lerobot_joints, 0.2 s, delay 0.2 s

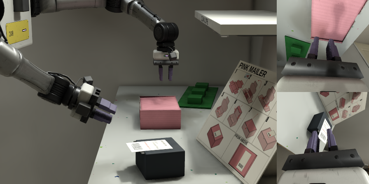R joints 81 68 -126 130 -22 -57 34, 460 -293 148, 89 13 -43, 44 -18 88, 24. L joints 95 33 -116 84 97 -67 -34, 591 207 162, 0 0 -100, -99 -13 0, 24. Torso joints 484. Base. Camera 691 -1551 502, -11 97 -22, 99 12 0
{"right_j1.pos": 81.4, "right_j2.pos": 67.5, "right_j3.pos": -126.3, "right_j4.pos": 130.1, "right_j5.pos": -22.4, "right_j6.pos": -56.8, "right_j7.pos": 34.4, "right_grip.pos": 26, "left_j1.pos": 95.0, "left_j2.pos": 33.0, "left_j3.pos": -116.2, "left_j4.pos": 84.2, "left_j5.pos": 97.2, "left_j6.pos": -67.1, "left_j7.pos": -34.0, "left_grip.pos": 26, "t1.pos": 484.2, "forward.pos": 0.0, "left.pos": 0.0, "turn_left.pos": 0.0}

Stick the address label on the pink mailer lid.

{"right_j1.pos": 74.3, "right_j2.pos": 80.5, "right_j3.pos": -119.5, "right_j4.pos": 121.7, "right_j5.pos": -51.1, "right_j6.pos": -36.0, "right_j7.pos": 40.8, "right_grip.pos": 26, "left_j1.pos": 95.0, "left_j2.pos": 32.9, "left_j3.pos": -116.2, "left_j4.pos": 84.2, "left_j5.pos": 97.2, "left_j6.pos": -67.1, "left_j7.pos": -34.0, "left_grip.pos": 26, "t1.pos": 484.7, "forward.pos": 0.1, "left.pos": 0.1, "turn_left.pos": 0.0}
